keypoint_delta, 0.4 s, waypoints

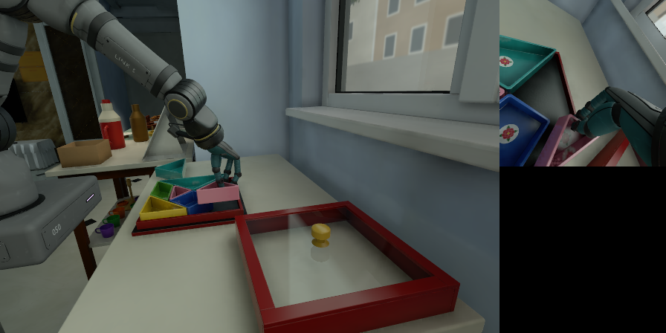R -70 213 556, -8 99 -11, 73 13 66, 0, tips 12 31 105, 19 41 105, 4 45 105. Base. Camera 1089, -2 29 96, 100 5 0

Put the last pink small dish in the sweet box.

R496514504500500498500500498t504519493i499494497m500496498 B500500500
